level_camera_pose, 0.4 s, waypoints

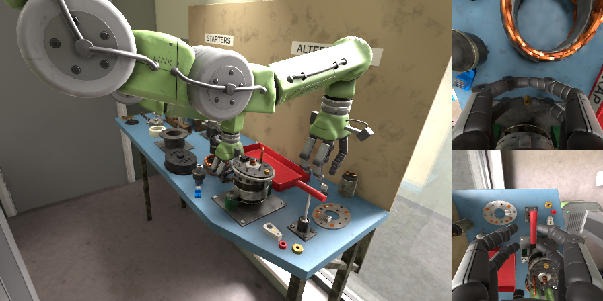R 244 306 548, 0 100 1, -81 0 -59, 30, tips 18 -23 146, 18 23 147, -18 23 147, -18 -23 147. L 25 480 767, -2 100 0, 82 2 58, 0, tips 18 8 130, 18 -5 130, -18 -13 131, -18 12 131. Base. Camera 500, 2 43 90, 100 -4 0
R561576387500600501419500441030t500500500i500500500m500500500r500500500 L506620442498600500582502558000t500500500i500500500m500500500r500500500 B500500500

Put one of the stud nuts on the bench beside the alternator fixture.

R561576387500600501419501441030r500499500 L506626442499600500581501558000t500499500i500502499m500503499r500497499 B501500500
